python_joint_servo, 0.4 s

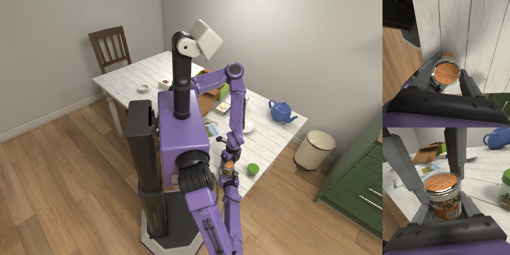R joints 23 55 101 119 140 10 -114, 305 12 27, 18 94 -28, 98 -19 1, 63. L joints 107 15 59 124 70 70 -159, 305 11 80, 1 1 -100, 90 43 1, 65. Torso joints 735. Base. Camera -16 -579 966, 13 70 -70, 99 -14 4
right.servo_j([0.394, 0.967, 1.765, 2.084, 2.437, 0.175, -1.991])
right.gripper.move(0.063)
left.servo_j([1.866, 0.261, 1.034, 2.164, 1.224, 1.225, -2.778])
left.gripper.move(0.065)
torso.move(0.735)
base.move(0.000, 0.000, 0.000)

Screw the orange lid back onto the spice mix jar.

right.servo_j([0.470, 0.960, 1.714, 2.060, 2.411, 0.247, -1.982])
right.gripper.move(0.051)
left.servo_j([1.871, 0.254, 1.028, 2.168, 1.225, 1.216, -2.838])
left.gripper.move(0.053)
